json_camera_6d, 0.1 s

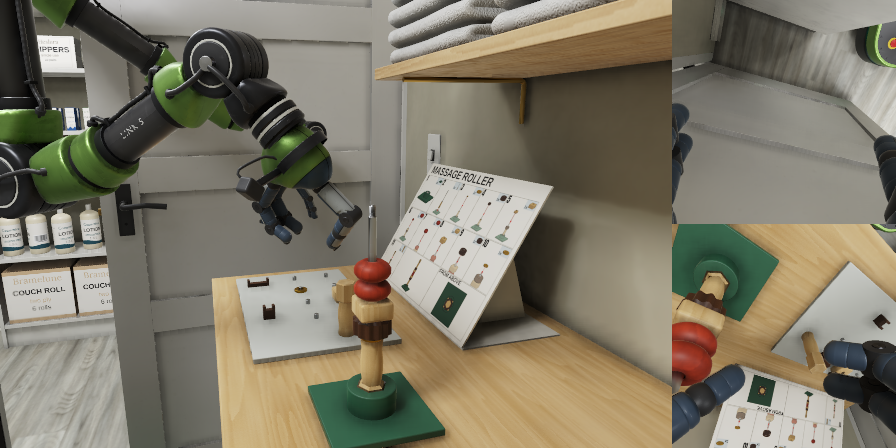R -30 22 615, 15 84 52, -82 -19 53, 50, tips 0 -34 131, 12 33 133, -12 33 132. L -133 -23 1351, 1 98 22, -89 11 -45, 126, tips 0 75 145, 12 -74 147, -12 -74 147. Base. Camera 378, -1 -98 -22
{"right": {"position": [-0.030, 0.022, 0.615], "rotation": [-0.546, 0.511, -0.664, -0.825, -0.189, 0.533], "gripper": 0.050, "thumb": [0.000, -0.034, 0.131], "index": [0.012, 0.033, 0.133], "middle": [-0.012, 0.033, 0.132]}, "left": {"position": [-0.133, -0.023, 1.351], "rotation": [0.463, 0.189, -0.866, -0.886, 0.108, -0.450], "gripper": 0.126, "thumb": [0.000, 0.075, 0.145], "index": [0.012, -0.074, 0.147], "middle": [-0.012, -0.074, 0.147]}, "base": [0.000, 0.000, 0.000]}

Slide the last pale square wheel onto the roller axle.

{"right": {"position": [-0.058, 0.010, 0.688], "rotation": [-0.375, 0.509, -0.775, -0.923, -0.126, 0.364], "gripper": 0.050, "thumb": [0.000, -0.034, 0.131], "index": [0.012, 0.034, 0.133], "middle": [-0.012, 0.033, 0.132]}, "left": {"position": [-0.133, -0.023, 1.352], "rotation": [0.463, 0.188, -0.866, -0.886, 0.110, -0.450], "gripper": 0.126, "thumb": [0.000, 0.075, 0.145], "index": [0.012, -0.074, 0.147], "middle": [-0.012, -0.074, 0.147]}, "base": [0.000, 0.000, 0.000]}
